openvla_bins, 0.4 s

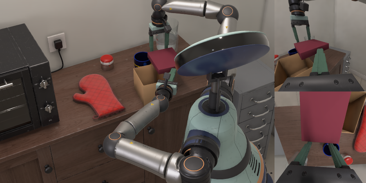R 97 -183 2045, 2 79 61, -95 21 -24, 58. L 152 -84 1924, 29 -58 77, 96 16 -24, 0. Camera 2086, -3 -78 -62

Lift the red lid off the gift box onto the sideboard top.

162 127 158 128 128 128 184 161 127 159 128 128 128 0
